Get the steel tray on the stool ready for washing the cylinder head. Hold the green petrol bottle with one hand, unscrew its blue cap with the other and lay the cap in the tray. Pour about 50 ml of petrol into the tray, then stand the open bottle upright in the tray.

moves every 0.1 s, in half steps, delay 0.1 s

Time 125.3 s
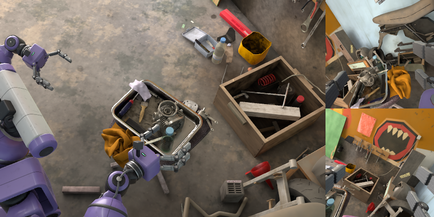C558 R536784395571508570570479432128e466780272 L424839493585508448448524418128e312863473

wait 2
R500502500
R499504502
R500506503502498501500
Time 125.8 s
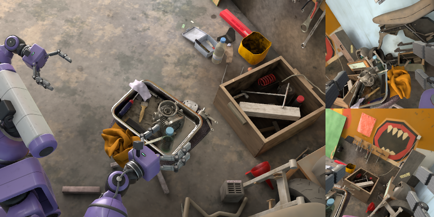C558 R536784395571508570570479432128e466780272 L424839493585508448448524418128e312863473

R499508504
R499512504500498503500e506512502
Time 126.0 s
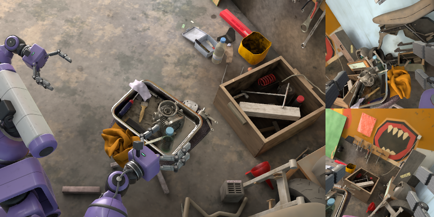C558 R536785396570508571571480432128e466780272 L424839493585508448448524418128e312863473

R498514506502498504500e507516501
R498516509502498504500e509514502
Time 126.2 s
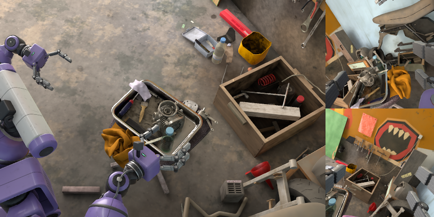C558 R535787396569509571572481433128e467782272 L424839493585508448448524418128e312863473

R497520510502496504500e509512505
R497522513502496504500e510514503
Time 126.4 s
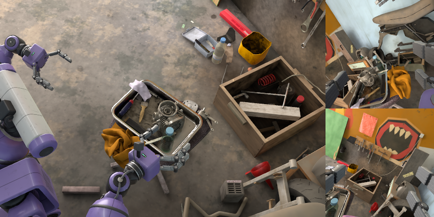C558 R535789397569509572573483433128e468783272 L424839493585508448448524418128e312863473

R497522513502496507500e510512503
R496524515502496507500e512516505
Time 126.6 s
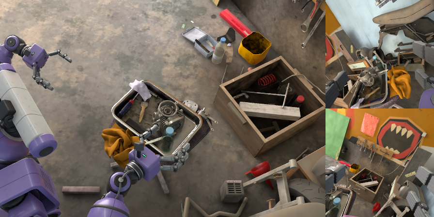C558 R535791399567510573574485434128e469785273 L424839493585508448448524418128e312863473

R494526516501494506500e512516505
R492528519501494506500e513514506
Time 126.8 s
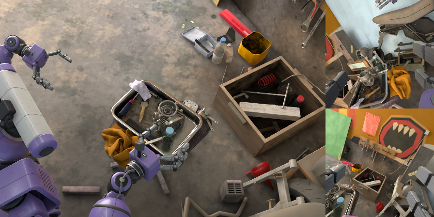C558 R534794401566511575575487435128e470787274 L424839493585508448448524418128e312863473

R492530522502494507500e516516508
R491532524502494507500e518518510
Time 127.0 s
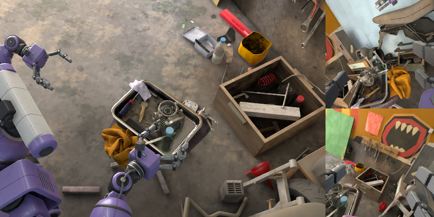C558 R533797403564512576577489437128e472788275 L424839493585508448448524418128e312863473

R491532524501494506500e518514512
R487532525499492507500e518516512
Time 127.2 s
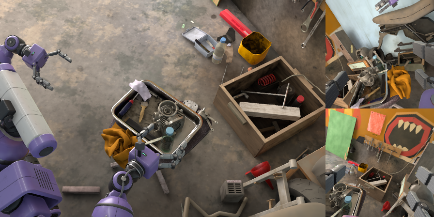C558 R533800405562513578579492439128e474790276 L424839493585508448448524418128e312863473

R485532527499492507500e518512512
R485534527498492506500e520508517
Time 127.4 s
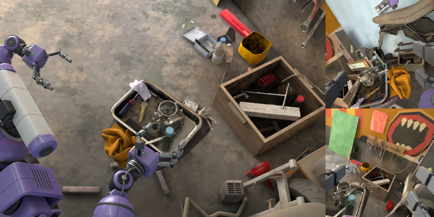C558 R531804408559515579581494441128e476792278 L424839493585508448448524418128e312863473

R487536528498490506500e520510517
R485532527498490506500e519506518
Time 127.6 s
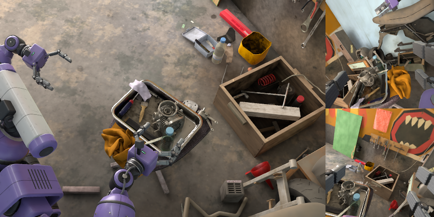C558 R530808411556517581583495444128e479793279 L424839493585508448448524418128e312863473

R487534525496492505500e518502515
R485534524496492505500e517500514
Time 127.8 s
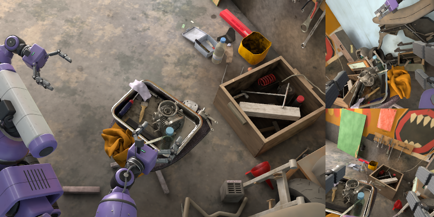C558 R528811414553519583585496447128e481793281 L424839493585508448448524418128e312863473

R486534523496492505500e517498517
R488532521495492506500e517496520
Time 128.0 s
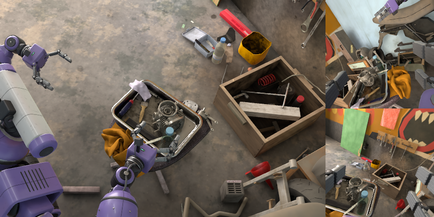C558 R527815417550521584586497449128e483793283 L424839493585508448448524418128e312863473

R489530519493494505500e517496517
R493532515495494503500e514494517
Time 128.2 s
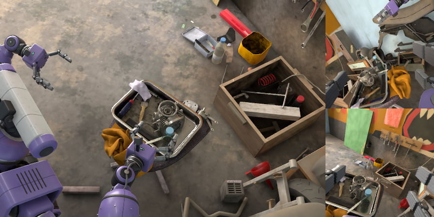C558 R525819419547523585588498452128e484792285 L424839493585508448448524418128e312863473

R493532512495494503500e511488512
R495530509493496502500e511484515
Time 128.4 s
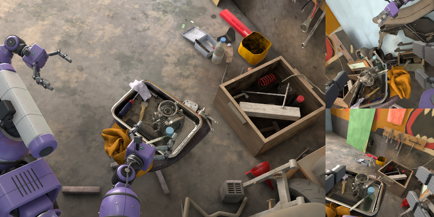C558 R525822421545526585589498454128e486791286 L424839493585508448448524418128e312863473

R498526506493496502500e508484512
R499526502493496502500e505482509
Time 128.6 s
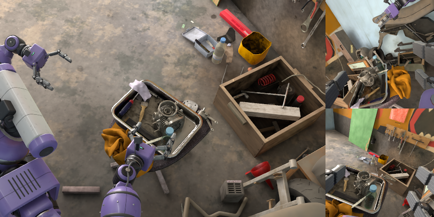C558 R524825422544528585589497455128e487790287 L424839493585508448448524418128e312863473

R501526498492498504500e505482509
R504522495493500502500e504482508
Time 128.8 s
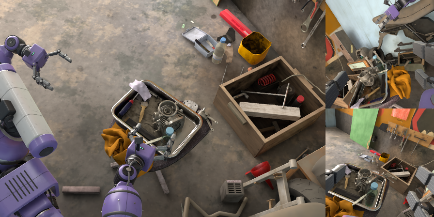C558 R524828422542531585590497456128e487788288 L424839493585508448448524418128e312863473

R505520491493500502500e499482504
R506522489495500503500e499482504
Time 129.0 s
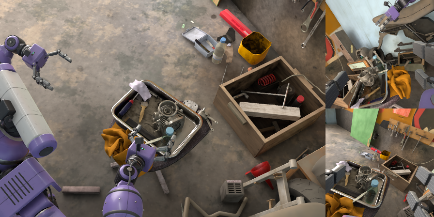C558 R524831421542533584590496456128e487786289 L424839493585508448448524418128e312863473

R509520486495502503500
R510516485496502502500
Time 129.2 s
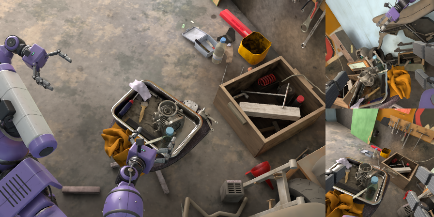C558 R525833420542535584590497456128e487785289 L424839493585508448448524418128e312863473

R510520482495502503500
R510516482495502503500
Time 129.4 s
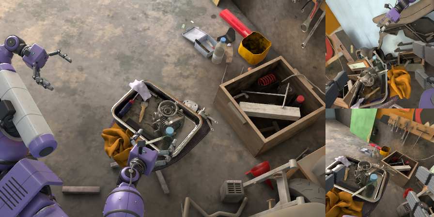C558 R526835418542537583590497456128e486783289 L424839493585508448448524418128e312863473

R511512481496504502500
R509512479496504502500e492492494
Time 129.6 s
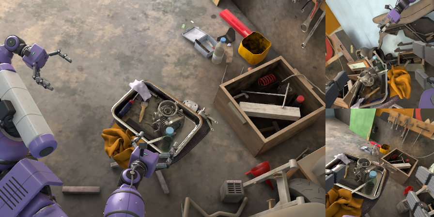C558 R527836416543539582589497455128e486782289 L424839493585508448448524418128e312863473

R508512481497504503500
R508510481499504504500
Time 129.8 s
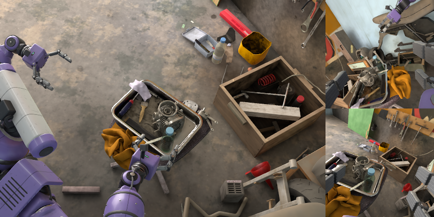C558 R528838415544540581589497454128e485781288 L424839493585508448448524418128e312863473

R508512478497504503500
R508512481497504503500e492496494
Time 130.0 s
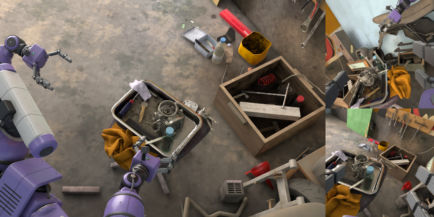C558 R529839412544541580588498452128e484780287 L424839493585508448448524418128e312863473

R507508482499504504500e492502494
R504508485500504503500e492502491
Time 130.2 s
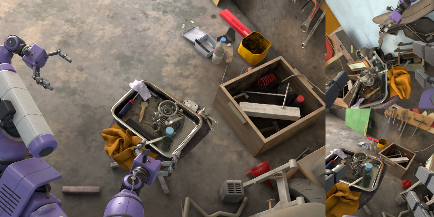C558 R530840410545542579587499451128e483780286 L424839493585508448448524418128e312863473

R504508485500504503500e494502495
R504508485e492498494
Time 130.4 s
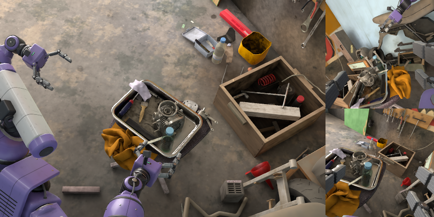C558 R530841408545543578586500450128e482780286 L424839493585508448448524418128e312863473

R505506488500502503500e494500492
R500508490499502504500
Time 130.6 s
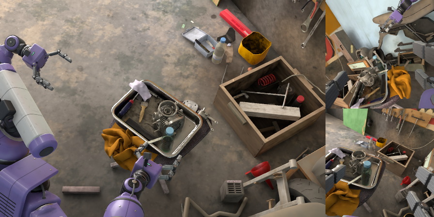C558 R531841407546543578586501449128e481780285 L424839493585508448448524418128e312863473

R501504493499502502500
R501506493499502502500
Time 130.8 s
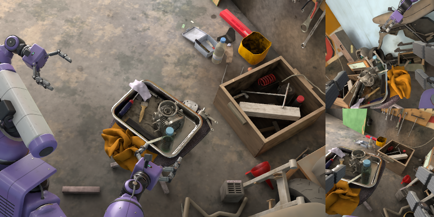C558 R531842406546544577586502448128e481780284 L424839493585508448448524418128e312863473

R502504494
R501502496502502501500
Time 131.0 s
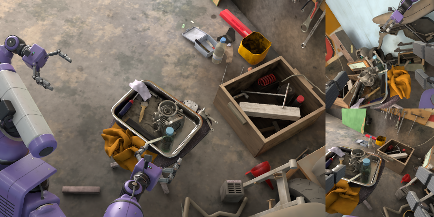C558 R531842405546544577585502448128e480780284 L424839493585508448448524418128e312863473

R500502497
hold
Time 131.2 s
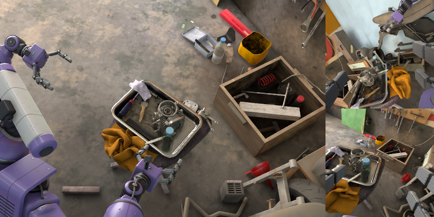C558 R531843405547544577585503447128e480780284 L424839493585508448448524418128e312863473

hold
R498516522497508503472 L522502502505500507460
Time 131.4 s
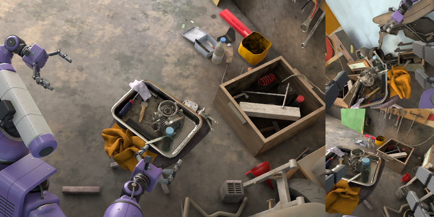C558 R531843405547544577585503447128e480780284 L424839493585508448448524418128e312863473

R493534546495516503500 L545502506511498515460
R489550566495524503500 L568504509517498520460
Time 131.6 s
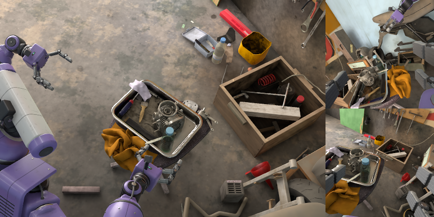C558 R531845408549545575583503444128e486784289 L427839493585512448447524419128e313860478

R486556577493530505500e598564602 L579504508519498524500
R486562582493532505500e597572627 L585506510521496525500
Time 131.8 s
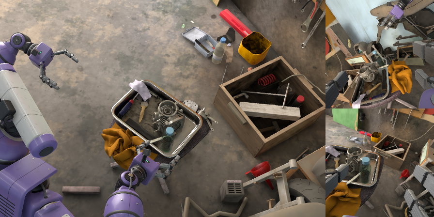C558 R530851415555547568576503436104e497791299 L435839494583522450445525420127e317854488

R485564581495530503500e583576639 L586506512522496526460
R478576567498526499500e560588628 L586504512522496526460
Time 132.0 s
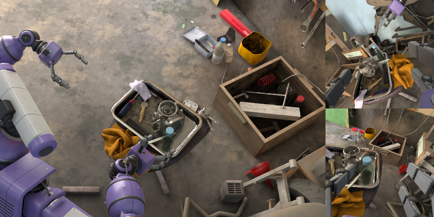C558 R529858425562550560568503427100e506799314 L445840495581534453443526422099e322846499

R472582552505518491500e534598609 L586502512521496525471
R466590529510508482500e512604570 L585504510521496525500
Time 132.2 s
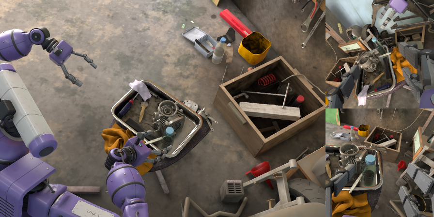C558 R526866431568549554562502421100e511810325 L454840496577546456441527424083e330835509

R464590509515500476500e495602535 L579504511522496523500
R468574497515494479500 L563502508517496520500
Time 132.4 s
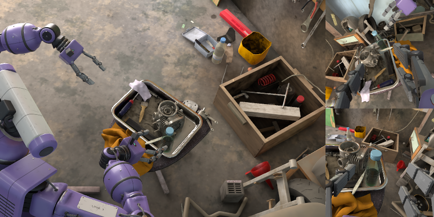C558 R523876434573542555560501420100e510821330 L464841497573556461439527425060e339823517

R475554495511494483500 L546500507513496513500
R485528496506496489500 L523500506508498506500
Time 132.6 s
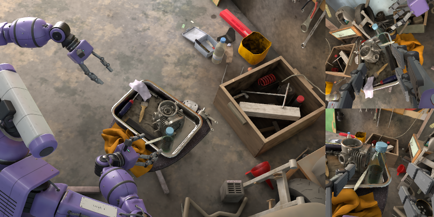C558 R519883434574533558562500421100e509828331 L470841498569563465438527426060e345813521

R494510498 L507500504
hold
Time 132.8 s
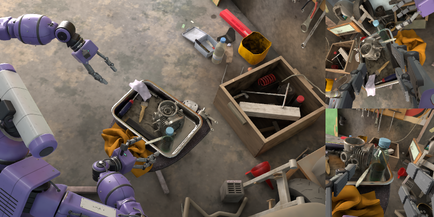C558 R518886433575529560563499422100e508829330 L472841498568565467438528427060e346811521

hold
R515514507500496503500
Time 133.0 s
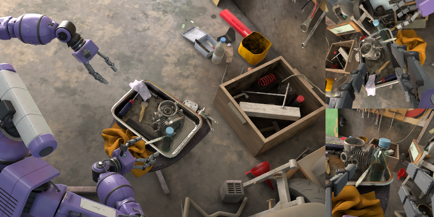C558 R518886433574529560563499422100e508829330 L472841498568565467438528427060e346811521

R531530516502490501500
R548540524500486500500
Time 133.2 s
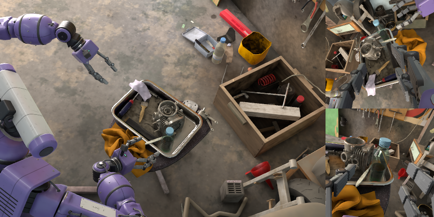C558 R520888435573530562564500424100e508829330 L472841498568565467438528427060e346811521

R555546530500484500500
R555540537500488500500e505502519
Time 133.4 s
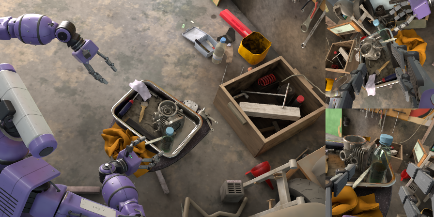C558 R526893437570529566569500427100e508830330 L472841498568565467438528426060e346811521

R551534542499492502500e506506534
R550524549e504510539
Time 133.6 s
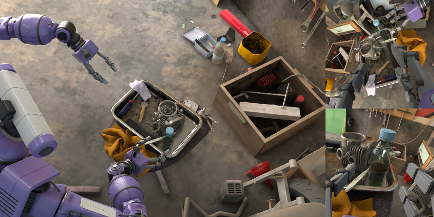C558 R532897442567529568572500430100e509831334 L472841498568565467438528426060e346811521

R549520548e501514543
R541516542e501512540
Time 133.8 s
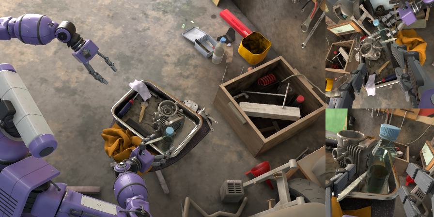C558 R538900447566529569572500431100e509832339 L472841498568565467438528426060e346811521

R530514533e502510533
R516508518
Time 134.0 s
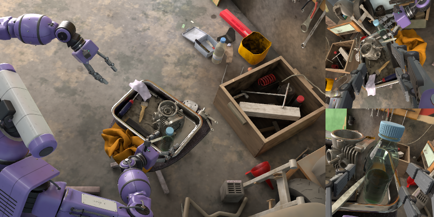C558 R542902451566530569572500431100e509833342 L472841498568565467438528426060e346811521

hold
hold
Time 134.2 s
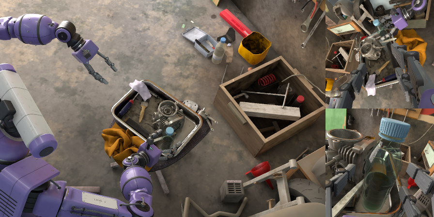C558 R543902453566530569572500431100e509834343 L472841499568565467438528426060e346811521

hold
R500500500500500500460 L500500500523522491500
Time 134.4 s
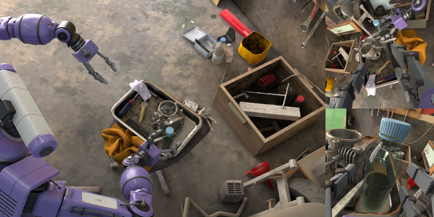C558 R543902453566530569572500431100e509833343 L472841499568565467438528426060e346811521

R500500500500500500460 L500500500546544479500
R500500500500500500460 L500500500554550475500
